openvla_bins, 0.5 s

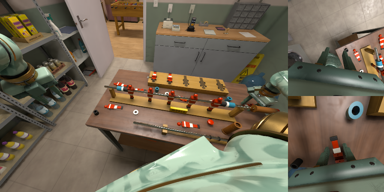R 644 62 600, 0 63 77, -8 -77 63, 43. L -375 5 393, -13 51 85, 74 -52 42, 42. Base. Head -23 50. Camera 519, 0 -64 -77

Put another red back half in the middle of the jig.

128 128 128 128 128 128 32 128 128 128 128 128 128 99 128 128 128 128 128
